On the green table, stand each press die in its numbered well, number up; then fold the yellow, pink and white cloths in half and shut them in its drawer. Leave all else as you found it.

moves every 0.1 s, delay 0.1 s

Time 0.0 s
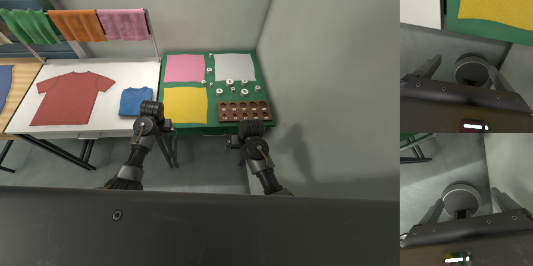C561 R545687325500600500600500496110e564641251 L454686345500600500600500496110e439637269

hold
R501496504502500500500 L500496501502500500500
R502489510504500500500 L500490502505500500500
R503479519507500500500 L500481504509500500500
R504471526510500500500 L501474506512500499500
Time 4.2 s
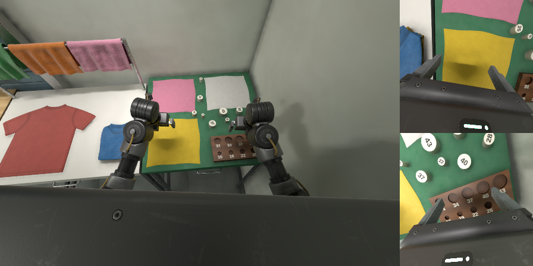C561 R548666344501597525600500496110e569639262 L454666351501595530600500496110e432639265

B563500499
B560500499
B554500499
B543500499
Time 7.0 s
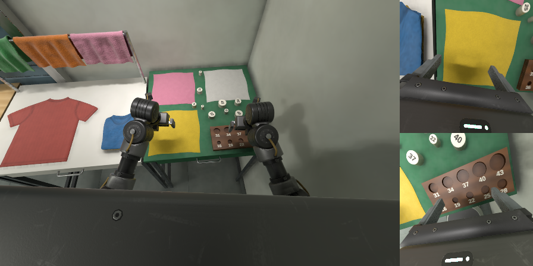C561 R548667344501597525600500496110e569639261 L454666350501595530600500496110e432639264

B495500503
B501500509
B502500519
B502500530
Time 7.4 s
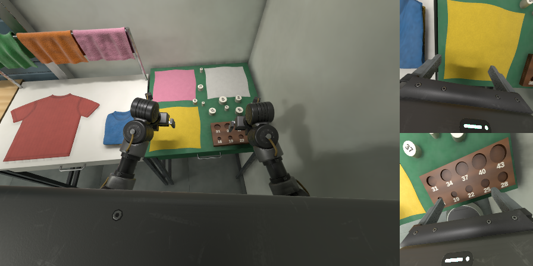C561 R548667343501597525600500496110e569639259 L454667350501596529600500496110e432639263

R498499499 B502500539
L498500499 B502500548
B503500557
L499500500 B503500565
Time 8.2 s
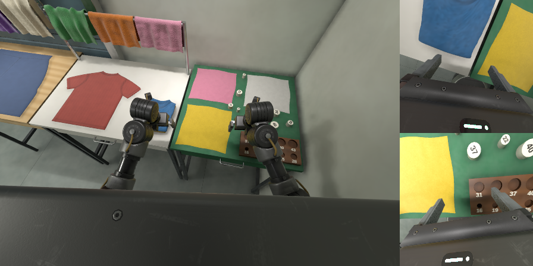C561 R547667343501597525600500496110e569639260 L454667349501596529600500496110e432639263

B504500586
B505500586
B504500586
B504500585
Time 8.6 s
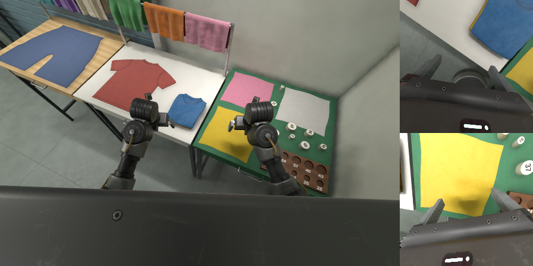C561 R547667343501597524600500496110e569639260 L454667349501596529600500496110e432639262

B504500583
B505500579
B504500574
B503500568
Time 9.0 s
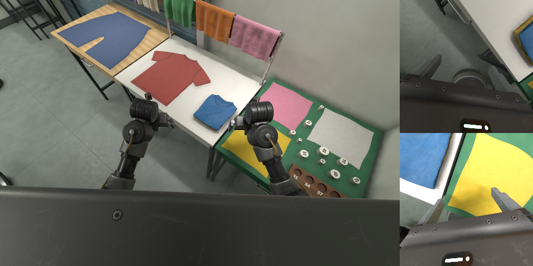C561 R547667343501597525600500496110e569639260 L454667349501596529600500496110e432639263

B503500560
B503500553
R501500499 L501499500 B503500543
B502500534
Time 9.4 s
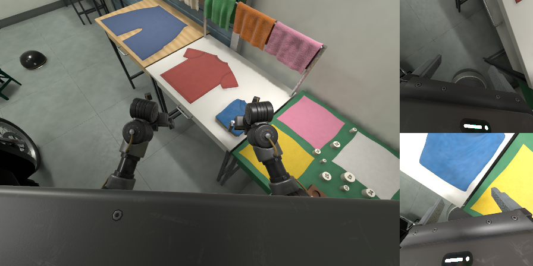C561 R547667343501597525600500496110e569639260 L454667349501596529600500496110e433639263

B501500525
L501500500 B501500515
R501499499 B501500505
L501500500 B504500492
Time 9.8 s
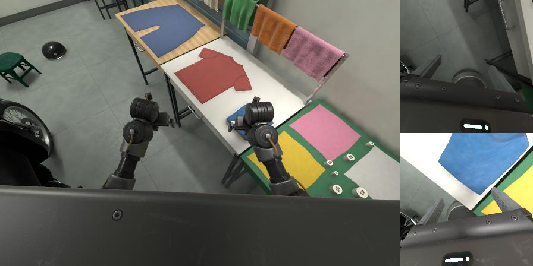C561 R547667343501597524600500496110e569639260 L454667349501596529600500496110e433639263

B508500478
R502501500 L502500501 B514500464
B519499452
R502501501 L502501502 B524499441
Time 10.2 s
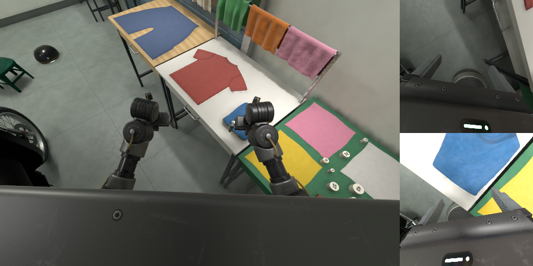C561 R548667343501597525600500496110e569639260 L454667350501596530600500496110e433639263

B528498432
B531498427
R501500500 L501500500 B533498421
B532498422
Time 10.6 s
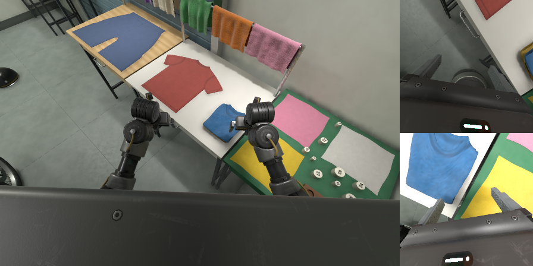C561 R548667343501597525600500496110e569639260 L455667350501596529600500496110e433639263

B532498421
L501499499 B531498424
B529498429
B525498437
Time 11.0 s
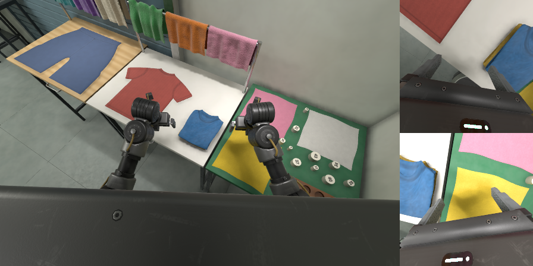C561 R548667343501597525600500496110e569639259 L455667350501596529600500496110e432639263

L499499499 B521499448
B516499462
L498499498 B511499475
R498499499 B505499486
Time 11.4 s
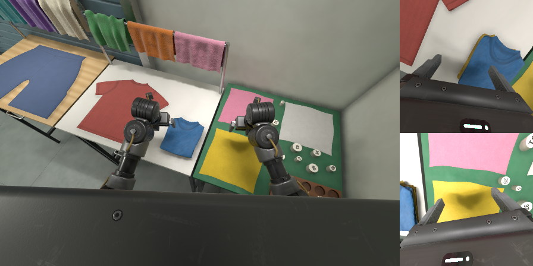C562 R548667343501597524600500496110e568639259 L454667349501596529600500496110e432639262

R498499500 L498500499
hold
hold
hold
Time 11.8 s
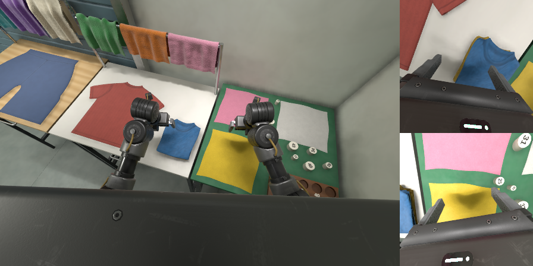C561 R548667343501597525600500496110e569639260 L454667350501596529600500496110e432639263

hold
R506501497500504500460 B500500500
R512502493499508500460
R519503488499512501460
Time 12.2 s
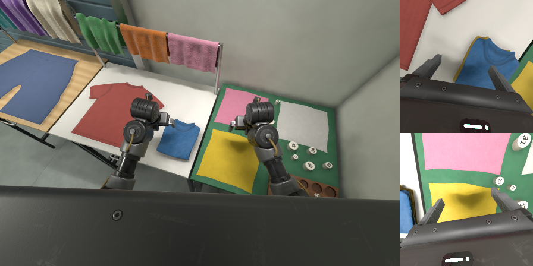C561 R548667343501597525600500495108e569639259 L454667349501596529600500496110e432639263

R524503486498515501472
R527504485498517501500
R528504485498518501500
R527505485498518501500
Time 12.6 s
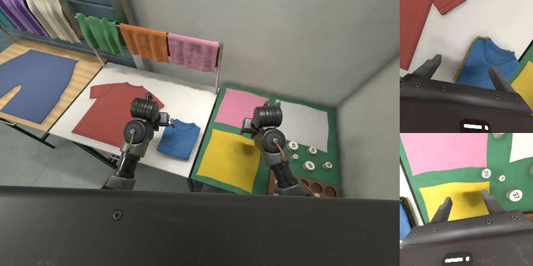C561 R557668338504597522597501476070e575639256 L454667350501596529600500496110e432639263

R527505484498518501500
R527504485498517500500
R528504485498517500500
R528504484498518501500
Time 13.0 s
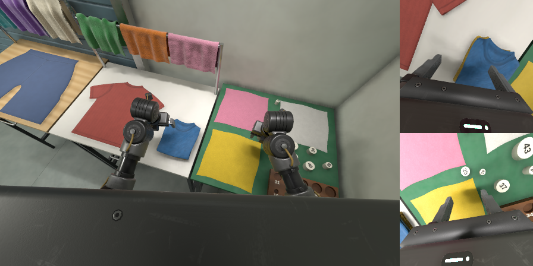C561 R567670332508598518589501454065e580639251 L454667350501596529600500496110e432639263

R527504484499518501500
R527504484499518501500
R527504484498517500500
R527504484498518501500
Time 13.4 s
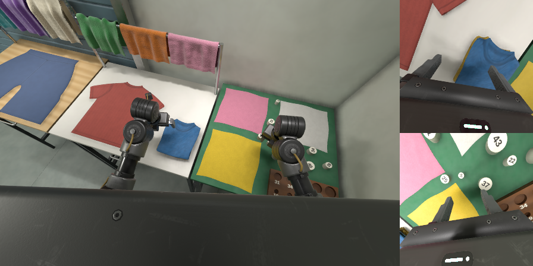C561 R577672326510598514576501435065e585639246 L454667350501596529600500496110e432639263

R526505485498517501500
R522504488498514501500
R515503491498510500500
R507501495
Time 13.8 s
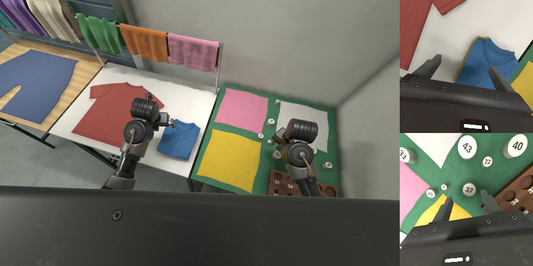C561 R587673321512599509560501420065e588638242 L454667350501596529600500496110e432639263

hold
hold
R500504501500500500490
R500509501
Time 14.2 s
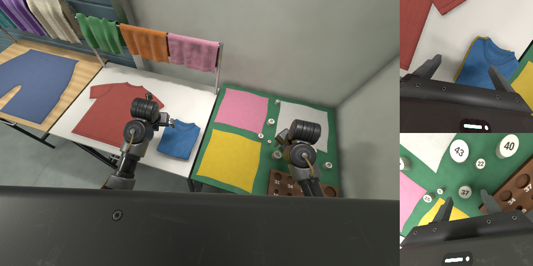C561 R589674319512599508556500417065e589638242 L454667350501596529600500496110e432639263

R499515502501501500500
R498519502
R498521501
R499521500
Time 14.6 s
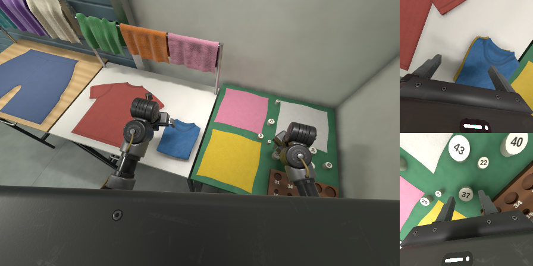C561 R589680320512599508555500417055e587639241 L454667350501596529600500496110e432639263

R500517500
R500512500
R500507500
hold
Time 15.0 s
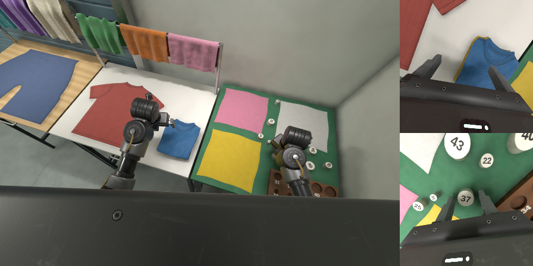C561 R589686320512599509555500417055e582640240 L454667350501596529600500496110e432639263

hold
hold
R500499500500500499496
hold
R500500500500500500496
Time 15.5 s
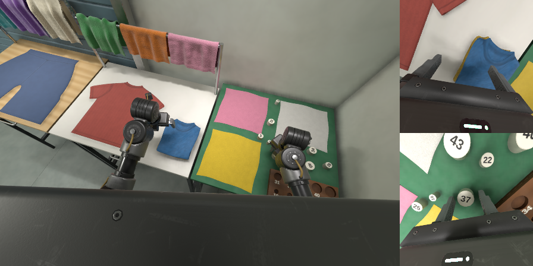C561 R589686320513599509555500417055e582640240 L454667350501596529600500496110e432639263

R500500500500500501496
hold
R500500500500500500496
R500500500500500499496
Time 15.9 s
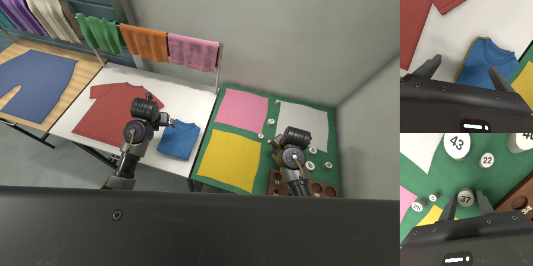C561 R589686320512599509555500417045e582640240 L454667350501596529600500496110e432639263

R500500500500500500496
R500500500500500500496
R499500500500500500496
R500500500500500500496
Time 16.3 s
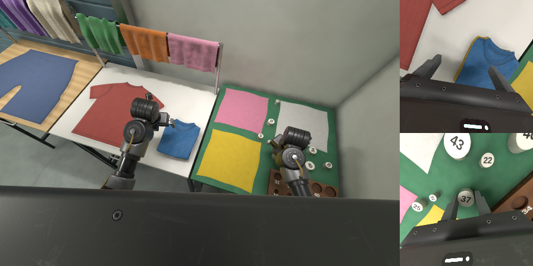C561 R588686320513599509555500417037e582640240 L454667350501596529600500496110e432639263

R500500500500500500496
hold
R500500500500500500496
R500500500500500500505
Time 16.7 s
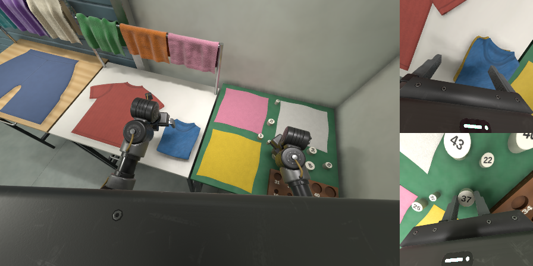C561 R588686320513599509555500417036e583640240 L454667350501596529600500496110e432639263

hold
hold
R500492500
R501483499
R503475497
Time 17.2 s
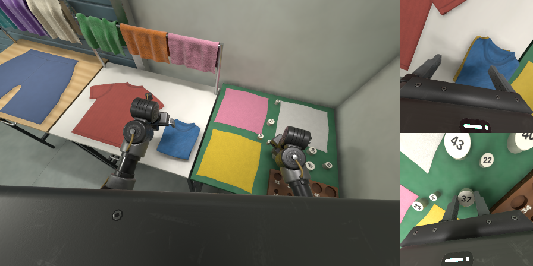C561 R589685320513599509555500417035e583640240 L454667350501596529600500496110e432639263

R505474492500501500500
R511481483500503500500
R516491474500505500500
R520498468500506500500
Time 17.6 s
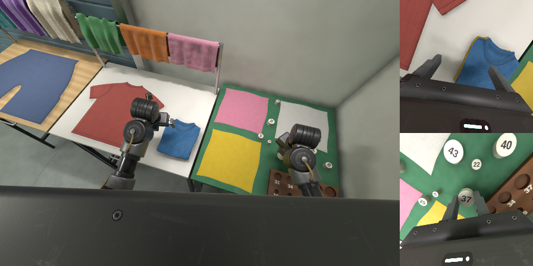C561 R591676316513599508554500416035e589638238 L454667350501596529600500496110e432639263

R521500466499506500500
R522500466499505500500
R521500467500505500500
R521500467500506500500
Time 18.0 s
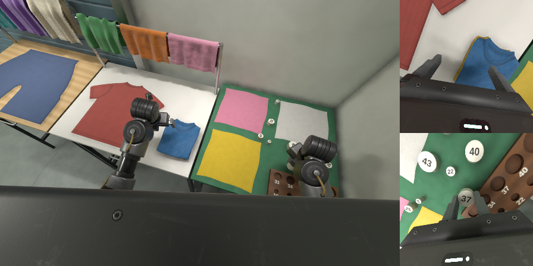C561 R599676303513599507547500412035e590638227 L454667350501596529600500496110e432639263

R521500467500506500500
R520502468499506500500
R518505471499505500500e495496478
R513508480500504499500
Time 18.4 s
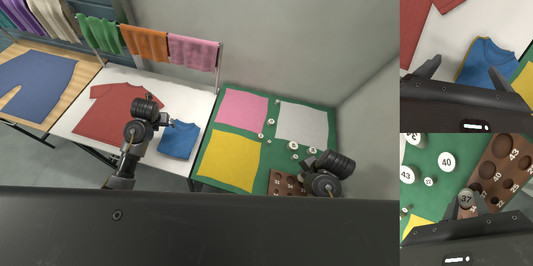C561 R607676291513599506540500408035e588637216 L454667350501596529600500496110e432639263

R507510490
R502508497
hold
hold
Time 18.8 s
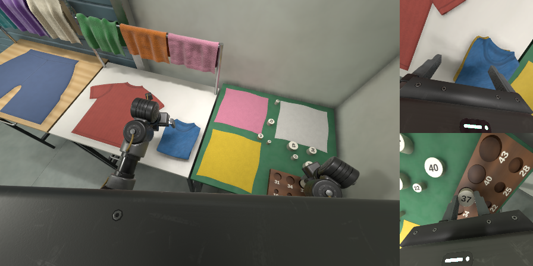C561 R610680287514599506538500407035e585636212 L454667350501596529600500496110e432639263

hold
R500501500
R499503501
R499504501
R499504501
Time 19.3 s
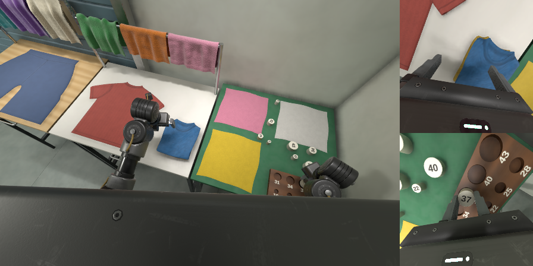C561 R609680287514599506538500407035e585636212 L454667350501596529600500496110e432639263

R500504500
R500504500
R500505500
R500506500
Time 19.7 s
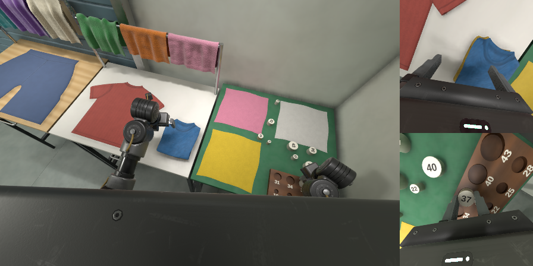C561 R609682287514599506538500407035e583637213 L454667350501596529600500496110e432639263

R500505500
R500504500
hold
hold
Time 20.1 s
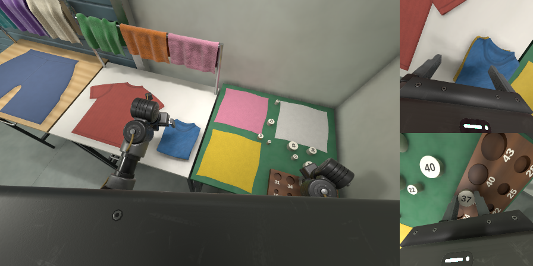C561 R610684287514599506538500407035e582637213 L454667350501596529600500496110e432639263

R500502500500500500511
hold
hold
R499500500
hold
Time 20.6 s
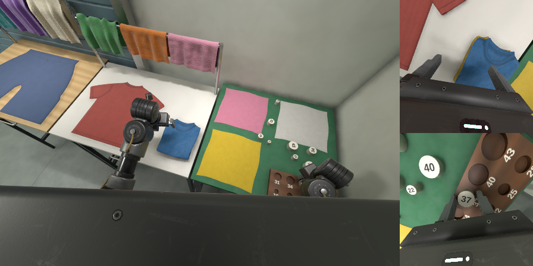C561 R609684287514599506538500407046e581638213 L454667350501596529600500496110e432639263

hold
hold
R501489500
R501480502500499500496
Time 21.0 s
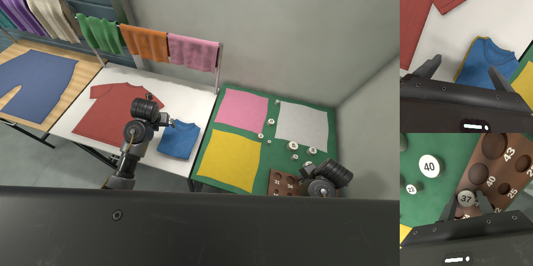C561 R609684287514599506538500407046e581637213 L454667350501596529600500496110e432639263

R501476512500497500500
R499481524500495501496
R499489539499493501500
R499497547499492501500
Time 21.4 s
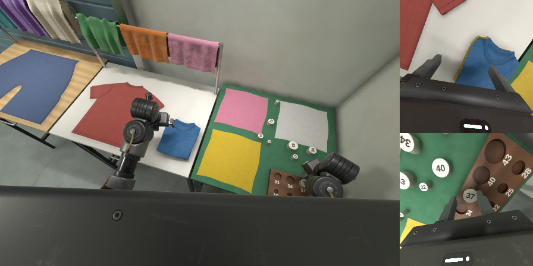C561 R609677292514599507541500409046e588636216 L454667350501596529600500496110e432639263

R499502551500491500500
R498504550501490500496
R499511541500491500500
R499519531500494500496
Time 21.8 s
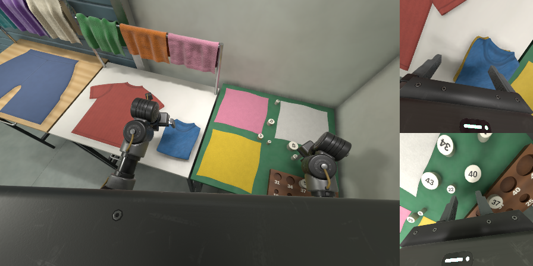C561 R609677309513599507551500414042e589638233 L454667349501596529600500496110e432639263

R499524516500497500500
R499523506501499500497
R500514500
R500506499
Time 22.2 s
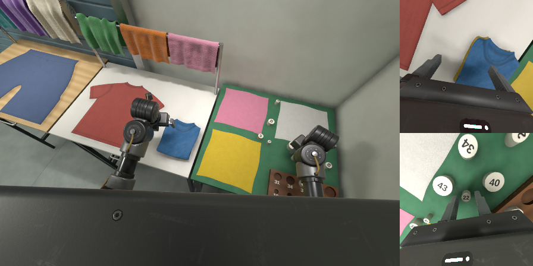C561 R609685318512599508556500417038e582640242 L454667350501596529600500496110e432639263

hold
hold
hold
hold
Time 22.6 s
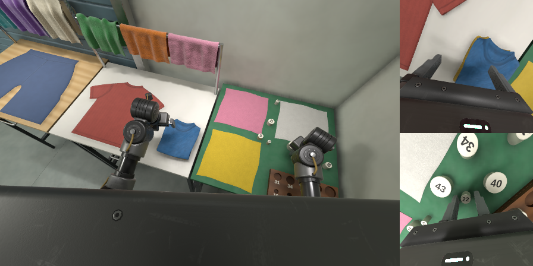C561 R609686318512599508556500417035e580640242 L454667350501596529600500496110e432639263

hold
R500500500500500500496
hold
R500500500500500500496
R500500500500500500496
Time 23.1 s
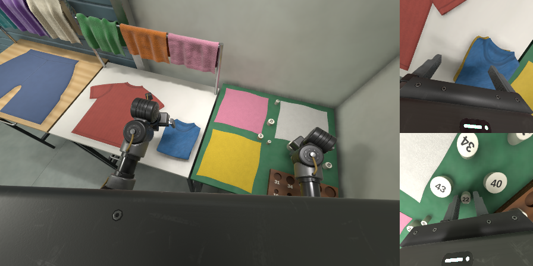C561 R609686318512599508556500417031e580640242 L454667350501596529600500496110e432639263

hold
R500500500500500500496
R500499500500500500496
hold
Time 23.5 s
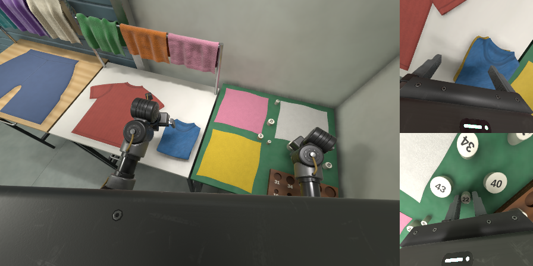C561 R609686318512599508556500417027e580640242 L454667350501596529600500496110e432639263

R500500500500500500496
R500500500500500500496
hold
R500500500500500500496
hold
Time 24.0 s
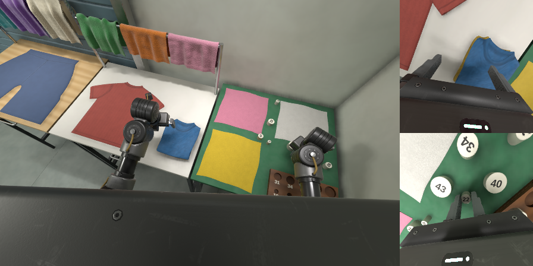C561 R609686318512599508556500417021e581640242 L454667350501596529600500496110e432639263

R500500499500500500496
hold
R500500500500500500496
R500500500500500500505
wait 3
R500491500
R500480499
R500471496
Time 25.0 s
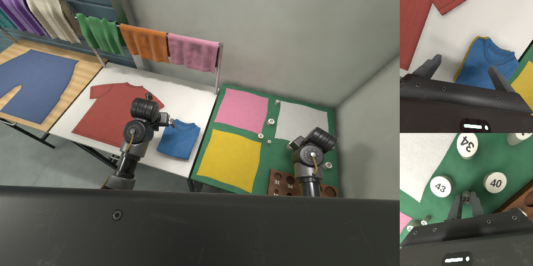C561 R609685318512599508556500417021e581640242 L454667350501596529600500496110e432639263

R499470489500501500500
R498478476500503500500
R497489463500505500500
R496498454500506500500e507497457
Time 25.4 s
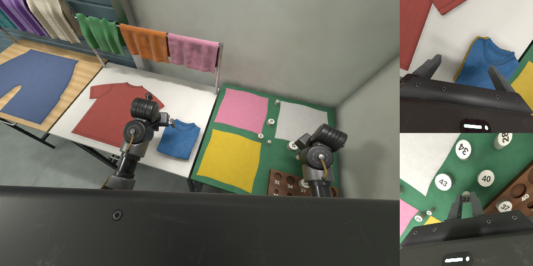C561 R609675314512599508555500416021e589638237 L454667350501596529600500496110e432639263

R496500452500506500500
R496500453499506500500
R496500453499506500500
R496500454499506500500
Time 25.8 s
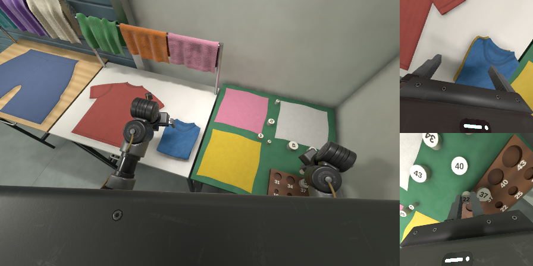C561 R607674296513599507548500412021e591637220 L454667350501596529600500496110e432639263

R496501454500506500500
R497504456500506500500
R497508461500505500500
R498512475
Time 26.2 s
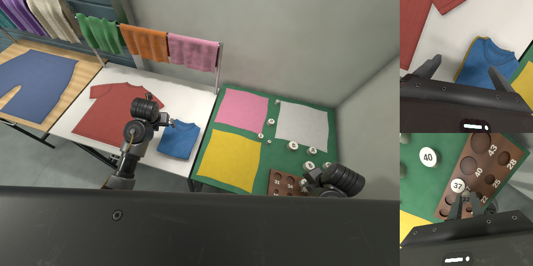C561 R605674279513599506541500409021e588633203 L454667350501596529600500496110e432639263

R499515488
R500511497
R500505500
R500501500
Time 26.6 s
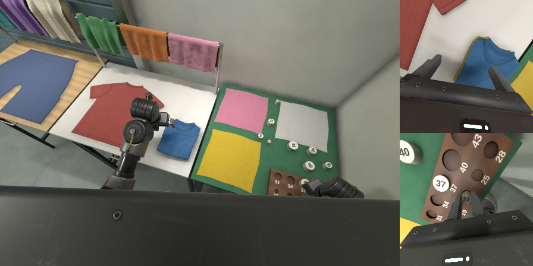C561 R605679272514599506539500408021e581632197 L454667350501596529600500496110e432639263

hold
hold
R499501500
R498503500
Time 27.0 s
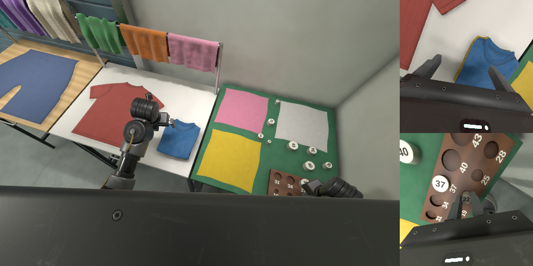C561 R605679272514599506539500408021e581632197 L454667350501596529600500496110e432639263

R498504500
R499504500
R500504500
R500504500
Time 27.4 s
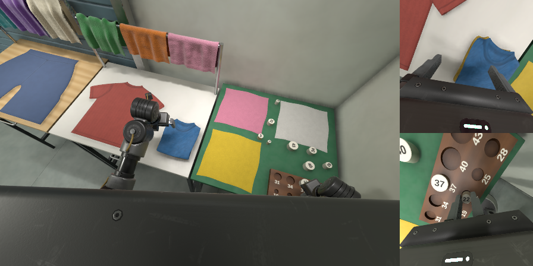C561 R604681272514599506539500408021e579632197 L454667350501596529600500496110e432639263

R500505500
R500505500
R500505500
R500503500
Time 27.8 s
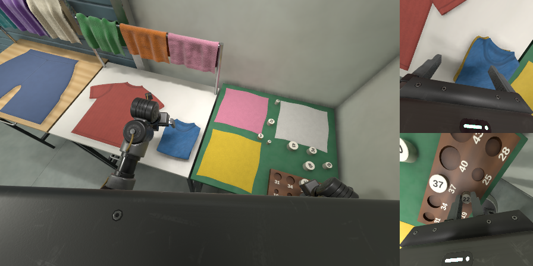C561 R604683272514599506539500408021e577633198 L454667350501596529600500496110e432639263

R500502500
hold
hold
R500501500500501500511
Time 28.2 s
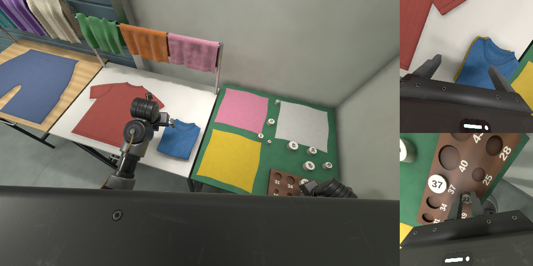C561 R605683272514599506539500408021e576633198 L454667350501596529600500496110e432639263

hold
R500501500500500500500
hold
hold
